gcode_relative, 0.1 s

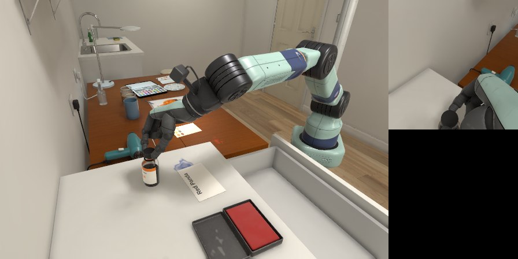R 713 -454 1060, 53 -22 -82, -40 -92 -1, 13, tips 14 27 124, 15 64 125, 7 45 62, -10 43 55, -22 42 51. Camera 1079 -193 1357, -81 -33 -49, -38 93 -1

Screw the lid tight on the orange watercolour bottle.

G91 G1 X-11.3 Y3.8 Z5.3 A0.2 B-0.1 C7.7 S0.0
